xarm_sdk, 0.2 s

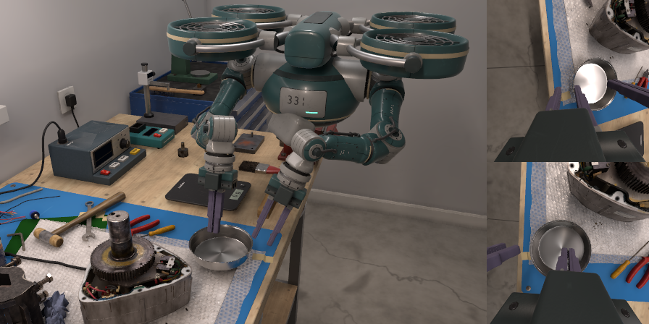R 467 -125 83, 26 0 -97, 0 -100 0, 2. L 466 -7 83, 26 -33 -91, 0 -94 34, 26. Camera 1291 207 678, -86 -27 -44, -31 95 1
right.set_servo_cartesian([466.9, -124.9, 83.0, -180.0, -15.2, -0.2])
right.set_gripper_position(26)
left.set_servo_cartesian([465.9, -7.5, 82.9, 159.3, -14.2, 5.3])
left.set_gripper_position(277)

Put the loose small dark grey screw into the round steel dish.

right.set_servo_cartesian([466.3, -124.2, 63.0, -180.0, -15.2, -0.2])
right.set_gripper_position(2)
left.set_servo_cartesian([465.8, -7.5, 82.7, 159.3, -14.2, 5.3])
